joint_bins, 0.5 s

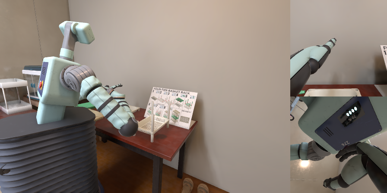R joints 39 42 -46 131 -37 56 6, 261 24 950, 1 99 15, -84 -8 54, 55, tips 13 5 104, 20 73 105, 5 73 105. L joints 20 39 -15 128 2 -59 114, 569 216 836, 71 -46 -53, -69 -57 -43, 24, tips 47 -87 62, 22 -118 84, 3 -129 86. Torso joints 132. Base. Camera -82 -909 1109, 63 74 -24, 77 -64 2

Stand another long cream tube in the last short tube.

157 128 105 118 87 162 99 174 128 128 128 128 128 128 128 128 128 128 128 128 128 128 128 128 74 128 128 128 128 128 128 128 128 128 128 128 128 128
